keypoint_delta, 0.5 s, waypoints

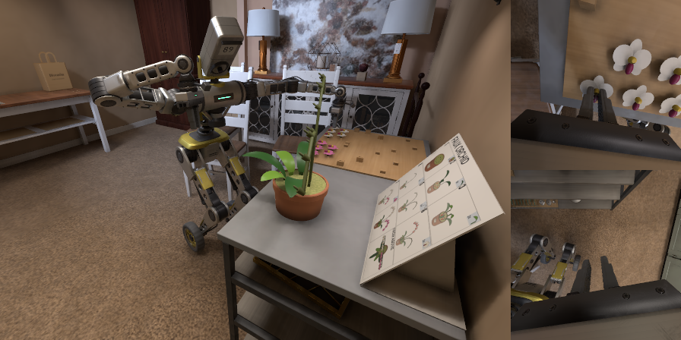R -223 266 867, 10 99 -11, -29 -7 -95, 19. L 498 447 1455, 0 100 0, -49 0 -87, 10. Base. Camera 1244, 0 46 89, 100 0 0

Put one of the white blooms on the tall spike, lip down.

R500500500 L464432459529498500519498483 B500500500
